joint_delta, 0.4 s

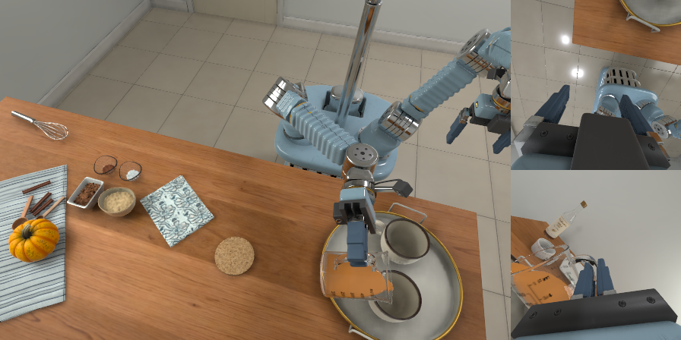R joints -17 48 38 61 -131 45 -156, 754 73 218, 99 10 7, -2 -45 89, 10. L joints -13 -2 0 70 -22 114 5, 364 308 179, 0 0 -100, 0 -100 0, 94. Torso joints 239. Camera 995 -25 774, -54 -20 -82, -31 95 -2

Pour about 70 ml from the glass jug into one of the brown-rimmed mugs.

R488503492486509498467490
